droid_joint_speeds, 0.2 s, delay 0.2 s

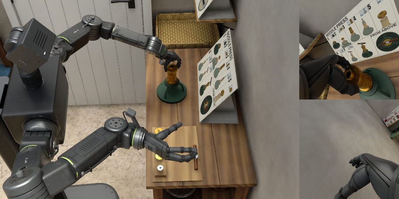R joints -8 124 21 135 -153 71 15, 524 -302 626, 96 27 -4, 27 -96 2, 81, tips 13 -10 103, 18 89 104, 3 90 105, -11 90 102, -24 88 86. L joints 58 64 -72 86 46 -53 57, 576 422 185, -1 0 -100, -93 -37 1, 51, tips 12 -7 105, 20 -71 105, 5 -70 106, -8 -35 47, -18 -35 43. Torso joints 853. Base. Camera 410 -873 1473, 2 65 -76, 100 -8 -4

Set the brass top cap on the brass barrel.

[0.00, 0.00, 0.00, 0.01, 0.01, 0.01, 0.00, 0.00, 0.000, 0.000, 0.000, 0.000, 0.000, 0.000, 0.000, 0.000, 0.000, 0.000, 0.000, 0.000, 0.000, 0.000, 0.000, -0.11, -0.26, 0.40, -0.85, 1.98, -0.51, -3.42, 0.55, 0.005, 0.004, 0.000, 0.000, 0.000, 0.000, -0.002, 0.005, -0.004, 0.000, -0.004, -0.005, 0.000, 0.000, 0.000, 0.000, 0.000, 0.000, 0.00]
